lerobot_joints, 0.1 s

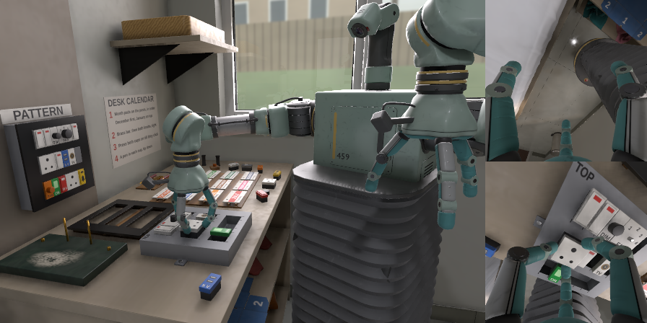R joints 82 50 -75 112 -135 124 -12, 456 -250 69, 0 0 -100, -86 -50 0, 45, tips 0 -23 146, 31 18 146, -28 16 147. L joints 121 50 -92 124 -102 119 -55, 360 221 228, 0 0 -100, 0 -100 0, 142, tips 0 82 147, 71 -41 147, -71 -41 147. Torso joints 243. Base. Camera 860 338 398, -68 -69 -24, -70 71 -3
{"right_j1.pos": 81.9, "right_j2.pos": 49.8, "right_j3.pos": -75.1, "right_j4.pos": 112.5, "right_j5.pos": -135.2, "right_j6.pos": 124.4, "right_j7.pos": -11.8, "right_grip.pos": 32, "right_thumb_x.pos": 0.0, "right_thumb_y.pos": -23.4, "right_thumb_z.pos": 145.7, "right_index_x.pos": 30.8, "right_index_y.pos": 17.8, "right_index_z.pos": 146.2, "right_middle_x.pos": -28.2, "right_middle_y.pos": 16.1, "right_middle_z.pos": 146.6, "left_j1.pos": 121.1, "left_j2.pos": 50.4, "left_j3.pos": -92.2, "left_j4.pos": 124.3, "left_j5.pos": -101.9, "left_j6.pos": 119.2, "left_j7.pos": -55.2, "left_grip.pos": 100, "left_thumb_x.pos": 0.0, "left_thumb_y.pos": 82.0, "left_thumb_z.pos": 146.6, "left_index_x.pos": 71.1, "left_index_y.pos": -41.0, "left_index_z.pos": 146.5, "left_middle_x.pos": -71.1, "left_middle_y.pos": -41.0, "left_middle_z.pos": 146.5, "t1.pos": 243.1, "forward.pos": 0.0, "left.pos": 0.0, "turn_left.pos": 0.0}

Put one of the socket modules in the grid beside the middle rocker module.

{"right_j1.pos": 80.7, "right_j2.pos": 49.9, "right_j3.pos": -75.2, "right_j4.pos": 112.5, "right_j5.pos": -135.7, "right_j6.pos": 123.3, "right_j7.pos": -11.3, "right_grip.pos": 21, "right_thumb_x.pos": 0.0, "right_thumb_y.pos": -16.8, "right_thumb_z.pos": 143.0, "right_index_x.pos": 18.6, "right_index_y.pos": 12.7, "right_index_z.pos": 142.8, "right_middle_x.pos": -15.1, "right_middle_y.pos": 11.2, "right_middle_z.pos": 142.6, "left_j1.pos": 121.1, "left_j2.pos": 50.4, "left_j3.pos": -92.2, "left_j4.pos": 124.3, "left_j5.pos": -101.9, "left_j6.pos": 119.2, "left_j7.pos": -55.2, "left_grip.pos": 100, "left_thumb_x.pos": 0.0, "left_thumb_y.pos": 82.0, "left_thumb_z.pos": 146.6, "left_index_x.pos": 71.1, "left_index_y.pos": -41.1, "left_index_z.pos": 146.5, "left_middle_x.pos": -71.1, "left_middle_y.pos": -41.0, "left_middle_z.pos": 146.5, "t1.pos": 243.1, "forward.pos": 0.0, "left.pos": 0.0, "turn_left.pos": 0.0}
